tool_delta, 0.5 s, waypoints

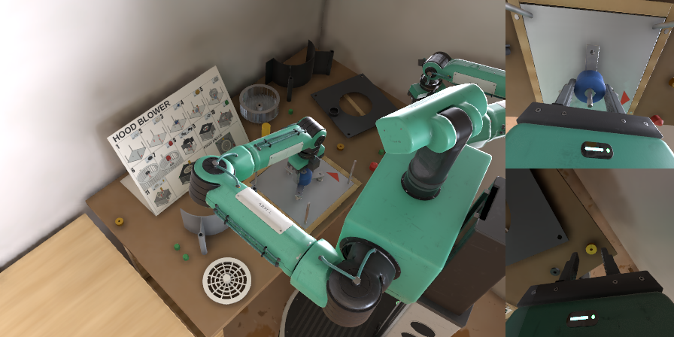R 594 1226 1131, 0 100 0, 96 -1 29, 44. L 163 1222 846, 0 100 0, 78 0 63, 55. Base. Camera 1277, 0 81 58, 100 0 0

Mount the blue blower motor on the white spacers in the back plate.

R500500500 L499500509500500500490 B500500500
